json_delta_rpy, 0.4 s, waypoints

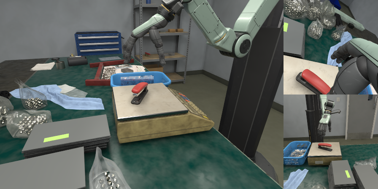R 537 -413 277, 0 0 -100, 29 -96 0, 115, tips 20 -13 147, 28 125 149, 5 126 150, -16 126 146. Camera 1098 -108 423, -79 -45 -41, -49 87 -1

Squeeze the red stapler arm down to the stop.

{"done": true}
